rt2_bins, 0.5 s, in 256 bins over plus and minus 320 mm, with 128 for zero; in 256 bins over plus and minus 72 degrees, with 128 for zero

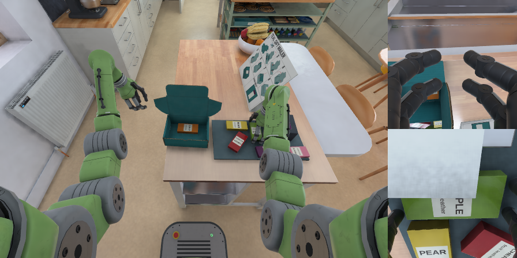R 586 -324 27, 0 4 -100, -100 9 0, 120, tips 18 -68 146, 18 68 146, -18 68 147, -18 -67 146. L 660 254 156, 13 -28 -95, 99 0 14, 23, tips 19 19 146, 18 -20 147, -18 -20 147, -18 20 147. Base. Head 0 55. Camera 107 0 731, 57 0 -82, 0 -100 0

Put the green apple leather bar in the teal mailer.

0 128 128 128 128 128 128 61 128 133 129 128 120 129 128 120 129 128 136 129 128 128 128 128 128 128 208 128 128 128 128 128 128 128 128 128 128 128 128 128 128 128 128 128
